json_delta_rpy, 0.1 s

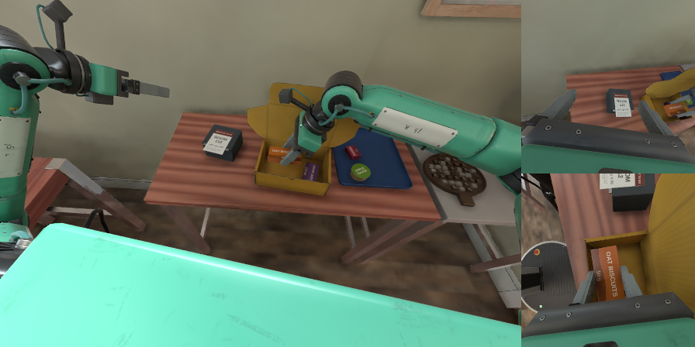R 498 21 111, -3 42 -91, 100 5 -1, 43. L 497 366 265, 74 -29 -61, -28 -95 12, 110. Base. Camera 125 16 532, 57 12 -81, 20 -98 0

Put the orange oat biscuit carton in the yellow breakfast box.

{"right": {"position": {"x": 0.0, "y": 0.0, "z": -11.1}, "grip": 0.35}}
